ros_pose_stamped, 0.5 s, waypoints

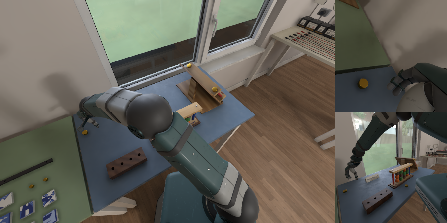R 338 634 898, 3 -1 -100, 38 92 0, 63, tips 16 8 124, 24 86 125, 7 85 125. Base. Camera 12 183 1530, 58 8 -81, 13 -99 0
pose: {position: {x: 0.3382, y: 0.6335, z: 0.8980}, orientation: {x: 0.195, y: 0.981, z: -0.002, w: 0.015}}
gripper: {position: 0.0625}
thumb: {thumb_x: 0.0155, thumb_y: 0.0080, thumb_z: 0.1244}
index: {index_x: 0.0243, index_y: 0.0857, index_z: 0.1248}
middle: {middle_x: 0.0067, middle_y: 0.0854, middle_z: 0.1250}
base: {forward: 0.0000, left: 0.0000, turn_left: 0.000}

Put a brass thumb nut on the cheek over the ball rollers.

pose: {position: {x: 0.3232, y: 0.7149, z: 0.8454}, orientation: {x: 0.187, y: 0.982, z: 0.002, w: 0.001}}
gripper: {position: 0.0627}
thumb: {thumb_x: 0.0154, thumb_y: 0.0074, thumb_z: 0.1240}
middle: {middle_x: 0.0067, middle_y: 0.0856, middle_z: 0.1250}
base: {forward: -0.0002, left: 0.0000, turn_left: 0.000}
